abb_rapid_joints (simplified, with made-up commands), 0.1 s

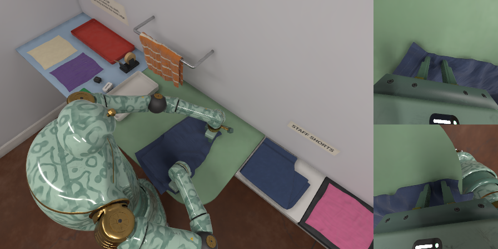R joints 66 35 -92 122 90 -105 7, 332 -111 14, 0 0 -100, -91 -42 0, 28. L joints 77 -1 -83 37 100 -94 10, 597 57 15, -1 0 -100, -83 -56 1, 29. Torso joints 318. Base. Camera 236 -401 1129, 21 46 -86, 91 -42 -1
T_ROB_R: MoveAbsJ [66.3,35.2,-92.3,122.2,90.2,-104.7,6.6], v10, fine, tool0;
T_ROB_R: g_MoveTo 27.6;
T_ROB_L: MoveAbsJ [77.4,-0.6,-82.9,36.9,100.3,-93.6,10.0], v10, fine, tool0;
T_ROB_L: g_MoveTo 28.8;
Set_torso [318.1];
Set_base [0.0,0.0,0.0];

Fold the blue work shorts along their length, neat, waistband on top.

T_ROB_R: MoveAbsJ [66.0,35.0,-92.3,121.6,89.7,-104.4,6.0], v30, fine, tool0;
T_ROB_R: g_MoveTo 24.6;
T_ROB_L: MoveAbsJ [77.1,-0.5,-83.0,37.0,100.1,-93.2,10.4], v30, fine, tool0;
T_ROB_L: g_MoveTo 25.8;
